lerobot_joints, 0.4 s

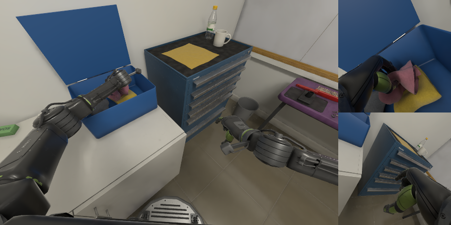R joints 43 71 -64 144 17 -65 72, 401 -198 125, 27 8 -96, 94 16 28, 54, tips 15 -1 125, 15 94 125, 7 43 74, -10 41 66, -21 39 60. L joints 67 27 -68 56 13 -73 83, 711 342 99, 24 21 -95, -65 -69 -32, 9, tips 10 -37 123, 22 -59 125, 4 -62 125, -13 -58 122, -28 -58 109. Torso joints 396. Base. Head 3 49. Camera 101 3 582, 66 3 -75, 5 -100 0
{"right_j1.pos": 42.6, "right_j2.pos": 70.7, "right_j3.pos": -64.0, "right_j4.pos": 143.5, "right_j5.pos": 16.9, "right_j6.pos": -64.6, "right_j7.pos": 71.6, "right_grip.pos": 57, "right_thumb_x.pos": 15.1, "right_thumb_y.pos": -0.5, "right_thumb_z.pos": 124.5, "right_index_x.pos": 14.8, "right_index_y.pos": 94.1, "right_index_z.pos": 125.5, "right_middle_x.pos": 6.6, "right_middle_y.pos": 43.4, "right_middle_z.pos": 74.4, "right_ring_x.pos": -9.8, "right_ring_y.pos": 40.7, "right_ring_z.pos": 66.2, "right_little_x.pos": -21.2, "right_little_y.pos": 39.1, "right_little_z.pos": 59.5, "left_j1.pos": 67.4, "left_j2.pos": 27.3, "left_j3.pos": -67.8, "left_j4.pos": 56.0, "left_j5.pos": 12.8, "left_j6.pos": -72.5, "left_j7.pos": 82.8, "left_grip.pos": 9, "left_thumb_x.pos": 10.3, "left_thumb_y.pos": -36.8, "left_thumb_z.pos": 123.0, "left_index_x.pos": 21.7, "left_index_y.pos": -58.9, "left_index_z.pos": 124.6, "left_middle_x.pos": 4.2, "left_middle_y.pos": -62.2, "left_middle_z.pos": 125.4, "left_ring_x.pos": -12.9, "left_ring_y.pos": -57.6, "left_ring_z.pos": 121.9, "left_little_x.pos": -27.9, "left_little_y.pos": -58.0, "left_little_z.pos": 109.4, "t1.pos": 396.1, "forward.pos": 0.0, "left.pos": 0.0, "turn_left.pos": 0.0, "pan.pos": 2.8, "tilt.pos": 48.7}

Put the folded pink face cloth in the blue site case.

{"right_j1.pos": 42.7, "right_j2.pos": 70.7, "right_j3.pos": -64.0, "right_j4.pos": 143.5, "right_j5.pos": 16.9, "right_j6.pos": -64.6, "right_j7.pos": 71.6, "right_grip.pos": 57, "right_thumb_x.pos": 15.1, "right_thumb_y.pos": -0.6, "right_thumb_z.pos": 124.6, "right_index_x.pos": 14.8, "right_index_y.pos": 93.4, "right_index_z.pos": 125.4, "right_middle_x.pos": 6.6, "right_middle_y.pos": 43.4, "right_middle_z.pos": 74.4, "right_ring_x.pos": -9.9, "right_ring_y.pos": 40.7, "right_ring_z.pos": 66.3, "right_little_x.pos": -20.4, "right_little_y.pos": 39.0, "right_little_z.pos": 59.4, "left_j1.pos": 66.1, "left_j2.pos": 27.3, "left_j3.pos": -66.5, "left_j4.pos": 57.7, "left_j5.pos": 15.4, "left_j6.pos": -74.5, "left_j7.pos": 82.3, "left_grip.pos": 0, "left_thumb_x.pos": 16.5, "left_thumb_y.pos": -50.0, "left_thumb_z.pos": 118.9, "left_index_x.pos": 20.3, "left_index_y.pos": -52.3, "left_index_z.pos": 122.2, "left_middle_x.pos": 4.3, "left_middle_y.pos": -56.5, "left_middle_z.pos": 123.3, "left_ring_x.pos": -12.5, "left_ring_y.pos": -56.4, "left_ring_z.pos": 121.7, "left_little_x.pos": -27.0, "left_little_y.pos": -57.2, "left_little_z.pos": 109.4, "t1.pos": 396.2, "forward.pos": -0.1, "left.pos": 0.0, "turn_left.pos": 0.0, "pan.pos": 2.7, "tilt.pos": 48.7}
